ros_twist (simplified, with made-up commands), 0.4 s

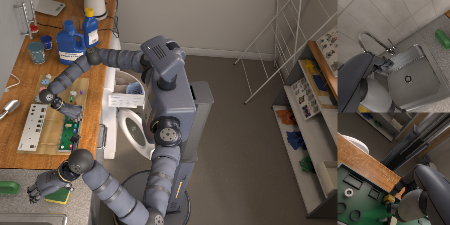R 450 -196 43, -8 3 -100, -99 14 8, 2, tips 15 35 124, 16 60 125, 6 44 71, -10 40 64, -21 39 57. L 489 388 402, 0 0 -100, -100 0 0, 96, tips 15 12 123, 21 -106 124, 4 -106 125, -13 -107 122, -28 -104 102. Base. Camera 323 920 1431, -21 -62 -76, -98 17 13

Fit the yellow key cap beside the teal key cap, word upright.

right_twist: {linear: {x: 0.000, y: 0.000, z: 0.000}, angular: {x: 0.00, y: 0.00, z: 0.00}}
right_gripper: {position: 0.007}
right_thumb: {thumb_x: 0.000, thumb_y: -0.012, thumb_z: 0.001}
right_index: {index_x: 0.000, index_y: 0.010, index_z: 0.001}
right_middle: {middle_x: 0.000, middle_y: 0.000, middle_z: 0.000}
right_ring: {ring_x: 0.000, ring_y: 0.000, ring_z: 0.000}
right_little: {little_x: 0.000, little_y: 0.000, little_z: 0.000}
left_twist: {linear: {x: 0.000, y: 0.000, z: 0.000}, angular: {x: 0.00, y: 0.00, z: 0.00}}
left_gripper: {position: 0.096}
left_thumb: {thumb_x: 0.000, thumb_y: 0.000, thumb_z: 0.000}
left_index: {index_x: 0.000, index_y: 0.000, index_z: 0.000}
left_middle: {middle_x: 0.000, middle_y: 0.000, middle_z: 0.000}
left_ring: {ring_x: 0.000, ring_y: 0.000, ring_z: 0.000}
left_little: {little_x: 0.000, little_y: 0.000, little_z: 0.000}
cmd_vel: {linear: {x: 0.000, y: 0.000}, angular: {z: 0.000}}
